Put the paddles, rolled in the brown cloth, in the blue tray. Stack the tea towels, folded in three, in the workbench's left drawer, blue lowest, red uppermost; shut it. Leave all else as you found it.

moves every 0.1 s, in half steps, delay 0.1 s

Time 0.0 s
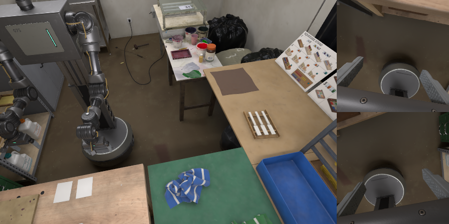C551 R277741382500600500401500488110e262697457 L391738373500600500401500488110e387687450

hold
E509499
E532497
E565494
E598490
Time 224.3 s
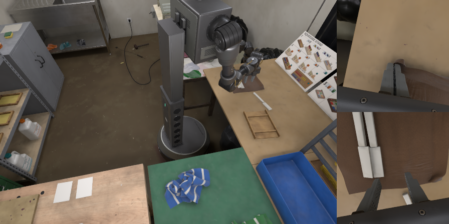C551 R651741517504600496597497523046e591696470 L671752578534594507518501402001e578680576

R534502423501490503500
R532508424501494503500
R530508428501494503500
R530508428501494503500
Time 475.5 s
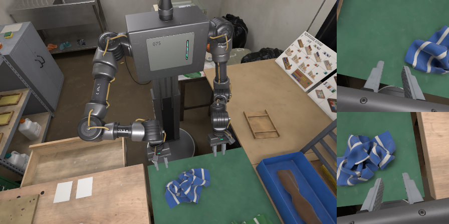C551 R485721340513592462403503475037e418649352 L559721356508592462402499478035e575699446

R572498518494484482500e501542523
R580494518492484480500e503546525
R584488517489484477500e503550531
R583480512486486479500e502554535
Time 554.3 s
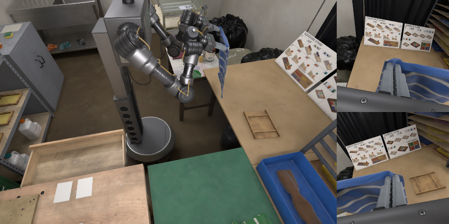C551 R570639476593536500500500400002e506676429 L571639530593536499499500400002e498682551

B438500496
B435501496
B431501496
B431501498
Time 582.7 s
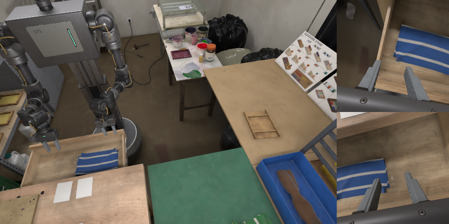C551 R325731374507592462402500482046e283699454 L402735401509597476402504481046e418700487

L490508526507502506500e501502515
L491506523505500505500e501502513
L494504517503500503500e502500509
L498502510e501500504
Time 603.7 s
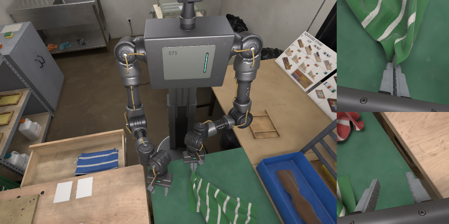C551 R485732310494594465401499515052e449695391 L528748346502594465400500496002e592697402

R579528467498478498500
R579528469498478498500 L500500500
R579528469498478498500e515468442
R579528469496478498500e521466442
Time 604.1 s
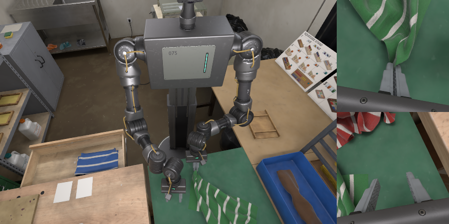C551 R500737304499593464400500501052e451691383 L529748347502594466400500496002e593697403

R581526469496478498500
R579528469498478500500 L500500500500502500500
R572524471498480500500
R544514481498488498500
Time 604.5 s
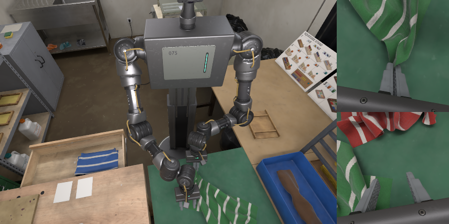C551 R516744297505593462401499486052e458683371 L529748347501594466400500497002e593697403

R518504492498494498500
hold
hold
hold
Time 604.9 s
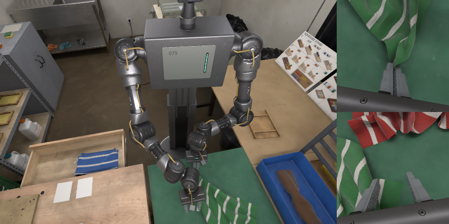C551 R520745295507592462402500482052e462680368 L529748347501594466400500497002e593697403

L500500500
R502500500
hold
hold
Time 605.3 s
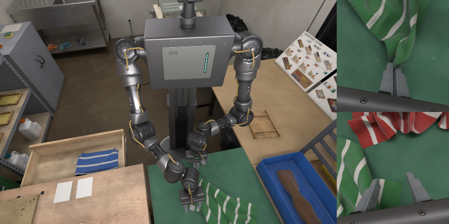C551 R520745295507592462402500482052e462680368 L529748346501594466400500497002e593697403

hold
R500502504502488502500
R500504506504476504503
R498504506504472504500
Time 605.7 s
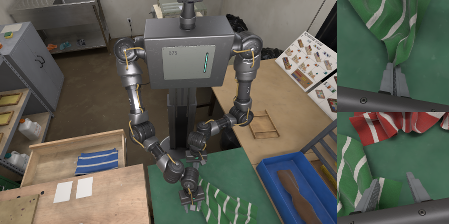C551 R520745296509593463403499475052e462680368 L529748347501594466400500497002e593697403

R498504506504474504500
R498504506504472504500
R500502506504472502500
R498502506504472504500
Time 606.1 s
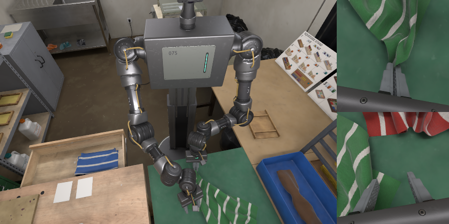C551 R520746298514594469412497453055e460679366 L529748347501594466400500497002e593697403

R498504506504472504503
R498504506506472504500
R498504508506472504504
R498502508504472504500
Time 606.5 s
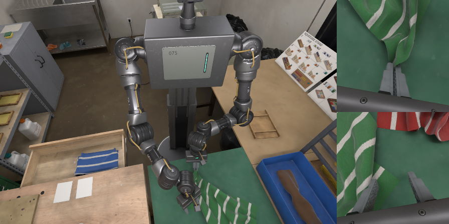C551 R520747299517595475424497436059e461676363 L529748347501594466400500497002e593697403

R498504508504474504500
R498504506504474504500
R498504506504472504503
R498504508504472504500
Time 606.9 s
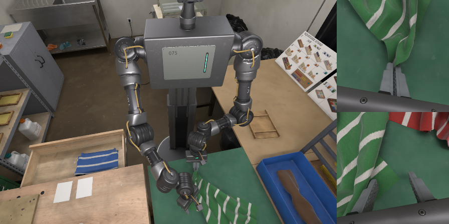C551 R519748300518596480436496423062e461674361 L529748347501594466400500497002e593697403

R498502508506472504500
R498502506506472502500
R498504508504472504500
R496504508504472504500
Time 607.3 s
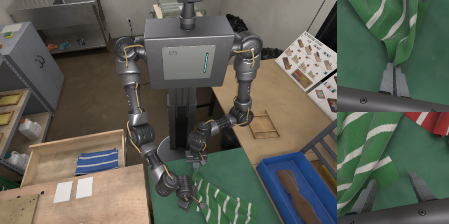C551 R519749302519598489457498410062e463669356 L529748347501594466400500497002e593697403

R496502508504472504503
R496502506504474504500
R498502506504476504500
R498502504502484502500
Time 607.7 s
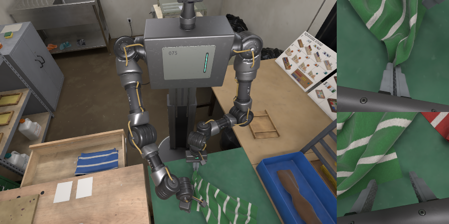C551 R518749303518598494473499404065e465666354 L529748347501594466400500497002e593697403

hold
hold
hold
hold
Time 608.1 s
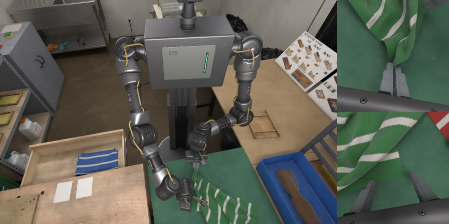C551 R518749304518598496478500402065e467665353 L529748347501594466400500497002e593697403

hold
R500508500
R500518500
R500520502
R502518502500498500492
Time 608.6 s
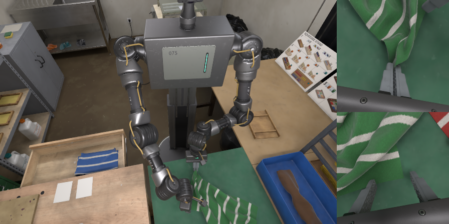C551 R518751303518598496478500402065e467665353 L529748347501594466400500497002e593697403

R504512506
R504504508500500500483
R502504508
R500504506500502500490
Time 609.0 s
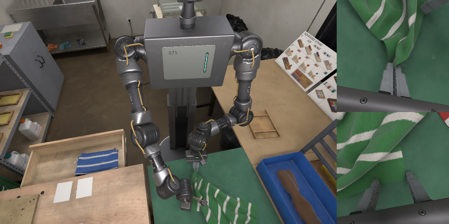C551 R518753305518598497479500402047e469665354 L529748347501594465400500497002e593697403

R502504510
R502504508498500500490
R502504510
R500504508498500502492
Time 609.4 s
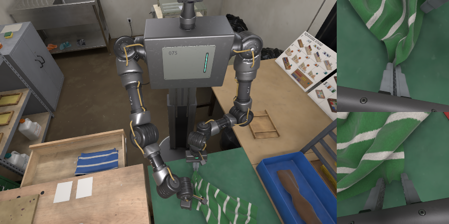C551 R519753307518598497479501402028e467667355 L529748347501594466400500497002e593697403

R502504512
R502504510500500500491
R502504512
R500504508500500500494
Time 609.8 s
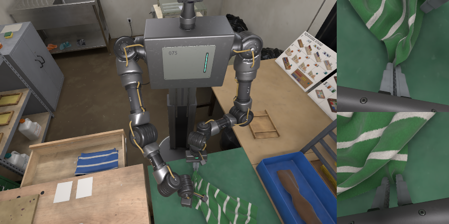C551 R519753309517598496479500402011e466669356 L529748347501594466400500497002e593697403

R502504510500500500495
R500504508
R500504508
hold
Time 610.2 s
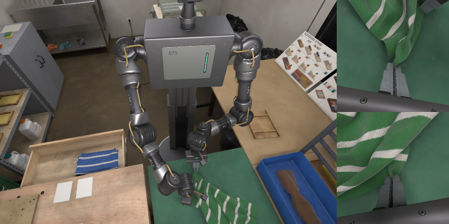C551 R520753310518598496479500402003e465670357 L529748347501594466400500497002e593697403

hold
hold
R490498500500506500500 L502498500502506500500
R480492496500512500500 L502496500504514500500
R474484492500516498500 L502496500504518500500
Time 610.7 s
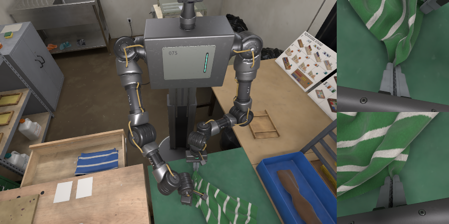C551 R518753310518598495476500403003e462671358 L530748346500594467400500500002e593698406

R474482490500516498500 L502496500502518500500
R474484490500516500500 L502496500502516500500
R476484490500514500500 L504496500502516500500
R478484490500514498500 L504496500502518498500
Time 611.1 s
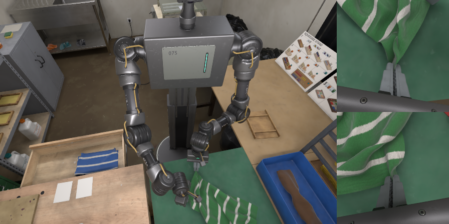C551 R513750308518598493465500406003e458672358 L530747346496595469401500512002e591699411

R476486490500516498500e476500500 L504496500502518498500
R470494491500516500500e474502502 L504500502504518500500
R468502493498518500500e474508508 L504504500504518500500
R466508495498520500500 L504506500502520498500
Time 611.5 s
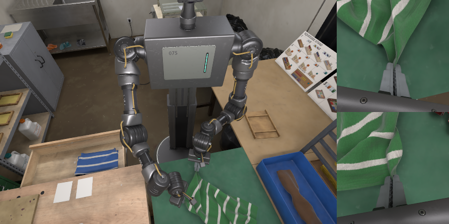C551 R507747306518598491454500411003e452673359 L531747346492596472404500527002e587701418

R468506493498518498500 L504506500502520498500
R466508493500518498500 L504506502504520498500
R464506491498520500500 L504508504504520498500
R460506491498520502500 L506508504504518496500
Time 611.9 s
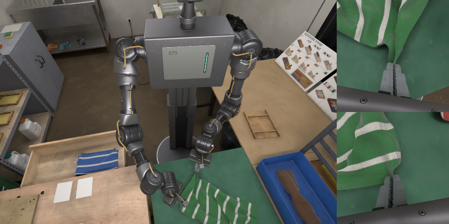C551 R502749306518598489444501417004e448675361 L531747346489596475408500539002e583701422

R462506489498518500490 L508508506506516496500
R472504488496512502500 L510506508506510498500
L510504510504504498500
hold
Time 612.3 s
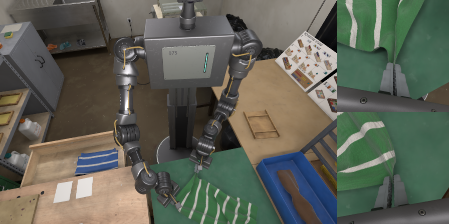C551 R497750306518597487435503424003e444677364 L531748345486596477414500550002e578701424

hold
hold
hold
hold
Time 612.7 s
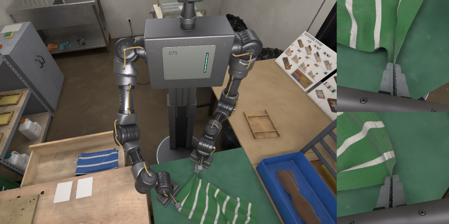C551 R497750306518597487435502424002e444677364 L531748345486596477414500551002e578701424

L508504510504498496510
L510506510504498496523
hold
L506504506502498498529
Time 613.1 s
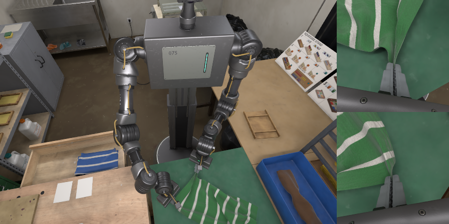C551 R496750306518598487434502425002e444677364 L531749346487597478414500551006e578701424

R500500500500500500500 L500498500
R500500502 L500494498500500500510
L500492498
L500492500502498500503
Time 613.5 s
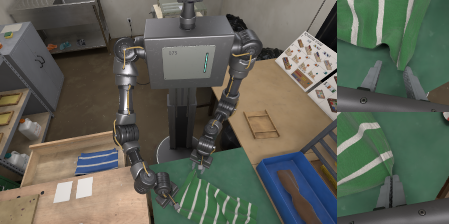C551 R495750305516598486434500425002e443677364 L532749346487597478414500550045e579701424

L498484502502486498500
L496476502502476498504
L496472500502470500500
L496472500502470500503
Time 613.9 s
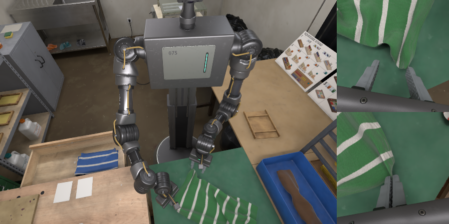C551 R495750305516598486434500425002e443677364 L531745346490597478409501542052e582701420

L496472502504470500500
L496474504504468500500
L494484504502466500500
L496496502502464500503
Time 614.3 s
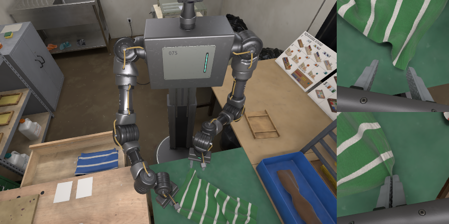C551 R495750305516598486434500425002e443677364 L531739347496598478402500519055e587700412

L496500504502462500500
L494498504500462500500
L494498504500462500500
L494500504502462500503
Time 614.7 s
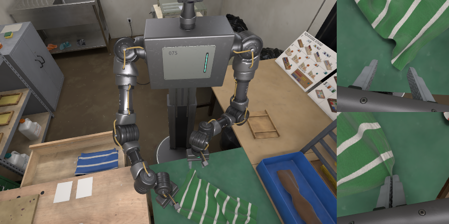C551 R495750305516598486434500425002e443677364 L530739348502598478400500491058e589698404

L494500504502462500500
L494500504502462502500
L494500506500462502500
L494500506500462500500
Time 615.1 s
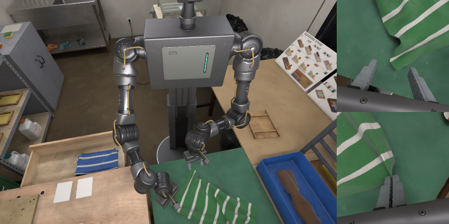C551 R495750305516598486434500425002e443677364 L528739348508598481409500459061e587696398

L494498504502462500500
L494500506502462500504
L494500506502462500500
L494500504500464500500
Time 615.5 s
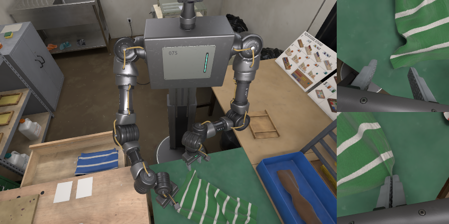C551 R495750305516598486434500425002e443677364 L527739349513598484422500438061e585695394

L496500504500480500500
hold
hold
L500500500500500500500
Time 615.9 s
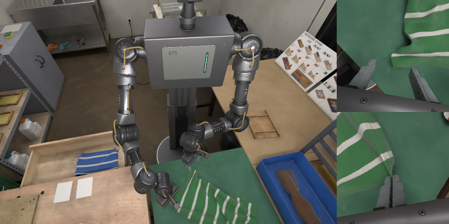C551 R495750305516598486434500425002e443677364 L526739350515598487433500426065e583694392

hold
hold
L494516496500494500500
L488532492500490500500
L484540490500488500500
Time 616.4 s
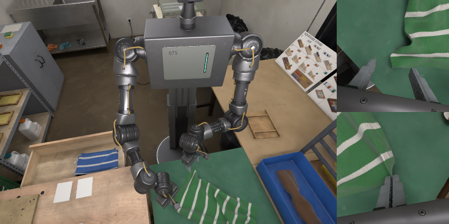C551 R495750305516598486434500425002e443677364 L525741349515598487436500423065e582694393

L482538490500488500500
L484538490500488500500
L486536490500490500500
L490526494498492502500
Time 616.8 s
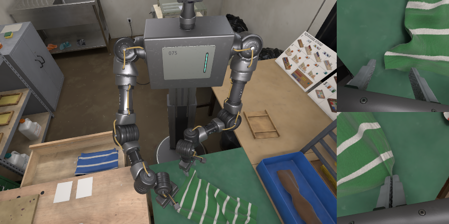C551 R495750305516598486434500425002e443677364 L522750347517598489443501418065e575695396

L496514500
L500508500500500500500
L502508500
hold
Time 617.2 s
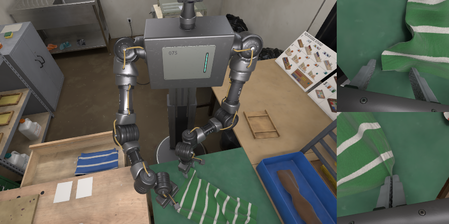C551 R495750305516598486434500425002e443677364 L521753346517598489445500417065e571695397

L500502500
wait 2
L498502496500500500492
L496502494500500500483
L494502490
